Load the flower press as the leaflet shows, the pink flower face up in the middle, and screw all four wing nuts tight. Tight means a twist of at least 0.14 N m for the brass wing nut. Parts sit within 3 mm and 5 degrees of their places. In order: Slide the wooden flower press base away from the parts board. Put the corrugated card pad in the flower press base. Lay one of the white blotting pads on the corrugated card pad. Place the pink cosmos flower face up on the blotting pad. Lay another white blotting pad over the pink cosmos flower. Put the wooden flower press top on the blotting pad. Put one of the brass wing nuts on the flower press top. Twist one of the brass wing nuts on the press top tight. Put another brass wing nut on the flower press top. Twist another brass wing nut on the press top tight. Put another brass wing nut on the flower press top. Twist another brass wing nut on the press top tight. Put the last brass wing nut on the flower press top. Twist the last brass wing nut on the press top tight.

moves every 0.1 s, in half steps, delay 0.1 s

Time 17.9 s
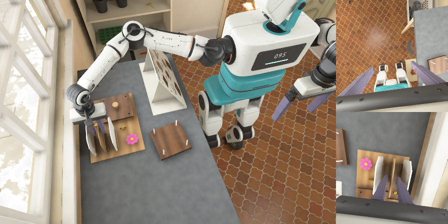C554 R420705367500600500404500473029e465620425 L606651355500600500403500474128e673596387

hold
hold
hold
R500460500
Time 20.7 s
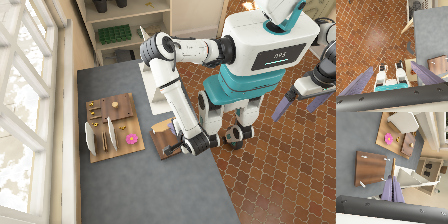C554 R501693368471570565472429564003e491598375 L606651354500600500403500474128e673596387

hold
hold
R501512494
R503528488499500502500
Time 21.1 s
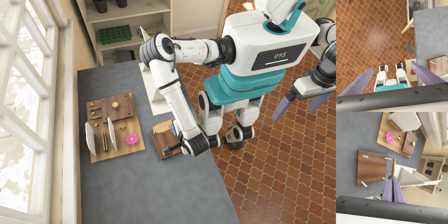C554 R501693368472571565472430565003e491598375 L606651355500600500403500474128e673596387

R502542490
R501552494
R497548501
R497536505
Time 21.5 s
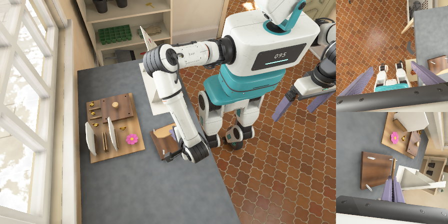C554 R502703366471570565472429565003e493602369 L606651355500600500403500474128e673596387

R498526508
R498520510500500500525
R497514507
hold
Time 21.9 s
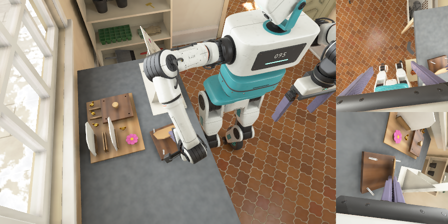C554 R501708368471571565473429565003e493605367 L606651355500600500403500474128e673596387

hold
R500500500
hold
hold
R503512495
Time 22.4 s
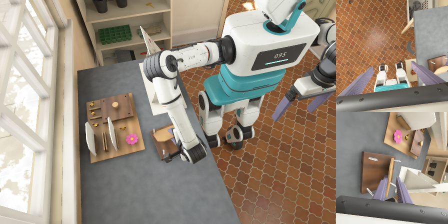C554 R501709368472571565472429565028e493606367 L606651355500600500403500474128e673596387

R507530486
R509540482
R507544481
R506546483
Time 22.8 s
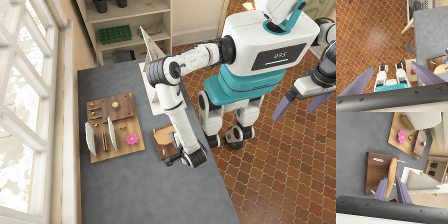C554 R502714365471570565472429565028e496609363 L606651355500600500403500474128e673596387

R506546487
R504534491
R502514496
hold
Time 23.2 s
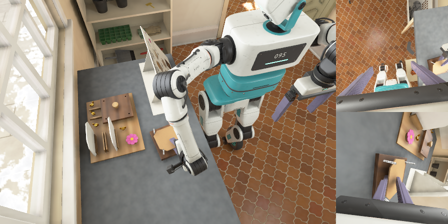C554 R503723363471570565473429565028e500616357 L606651355500600500403500474128e673596387

hold
R500500500
hold
hold
R507500486
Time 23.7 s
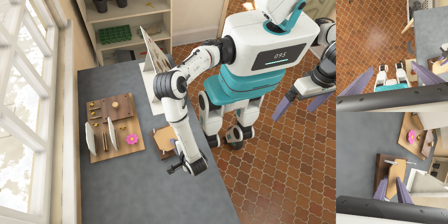C554 R503723362471571565472429565028e500616358 L606651355500600500403500474128e673596387

R513500473
R513494468
R512482470
R510458478
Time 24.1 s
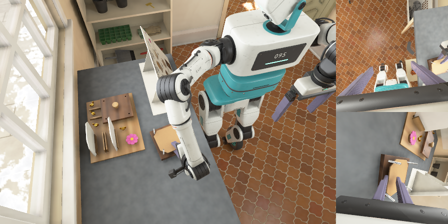C554 R505723358472571565472429565028e503616355 L606651355500600500403500474128e673596387

R502432486498502499500e482464525
R484418497494514499500
R466420506488526497500
R452430513484534497500e415474591
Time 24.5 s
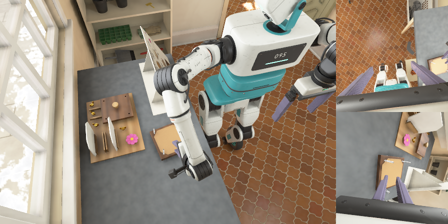C554 R505710354475572564475431568028e499610361 L606651355500600500403500474128e673596387

R444438516484540497500e413490601
R440446518483544499500e436482598
R435454520482546500500e470456588
R429458520479550501500e484450585
